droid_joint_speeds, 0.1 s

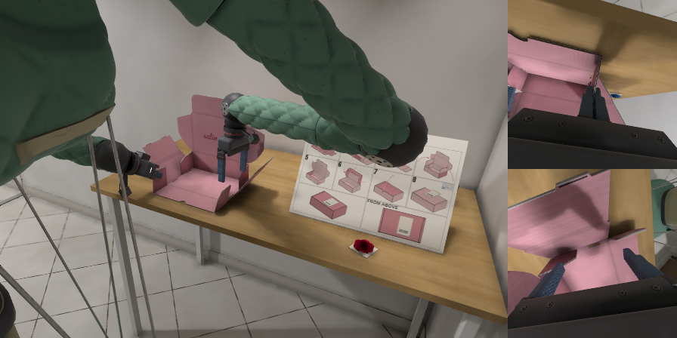R joints 44 37 -76 107 56 -87 -18, 600 -99 85, -9 0 -100, -99 11 9, 109. L joints 19 46 -78 122 -26 -73 88, 509 132 61, 79 -1 -62, 1 100 0, 2. Torso joints 911. Base. Camera -229 -554 562, 82 38 -44, 43 -90 3

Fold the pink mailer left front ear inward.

[0.00, 0.00, 0.00, 0.00, 0.00, 0.00, 0.00, 0.00, 0.25, 0.00, 0.10, 0.07, 1.04, -0.14, -0.38, 1.00, -0.002, 0.000, 0.000, 0.00]
